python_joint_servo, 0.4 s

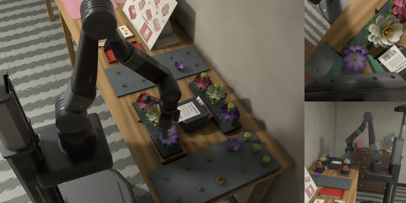R joints 8 27 110 0 43 27, 407 -115 933, 0 0 -100, 57 82 0, 72. Torso joints 466. Base. Camera 65 -868 2060, 23 61 -76, 94 -34 0
arm.servo_j([0.138, 0.464, 1.923, -0.004, 0.753, 0.475])
arm.gripper.move(0.072)
torso.move(0.466)
base.move(0.000, 0.000, 0.000)

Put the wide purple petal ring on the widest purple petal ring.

arm.servo_j([0.138, 0.477, 1.921, 0.000, 0.742, 0.472])
arm.gripper.move(0.071)
